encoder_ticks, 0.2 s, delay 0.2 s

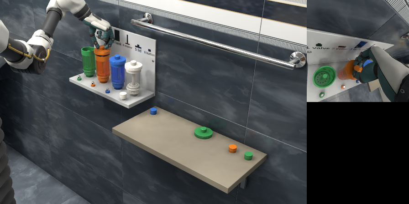R joints 51 -3 67 -37 -98 59, 619 -302 216, 2 0 -100, 38 -93 1, 14, tips 15 33 124, 24 61 125, 6 63 125, -10 43 56, -22 42 51. Torso joints 357. Base. Camera -832 -798 760, 87 17 -46, 20 -98 2
2627,2015,2807,1626,935,2717,14,15,33,124,24,61,125,6,63,125,-10,43,56,-22,42,51,357,0,0,2048

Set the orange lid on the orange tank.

2626,2016,2810,1628,934,2715,0,17,45,120,23,55,123,6,55,122,-10,43,56,-21,41,52,357,0,0,2048
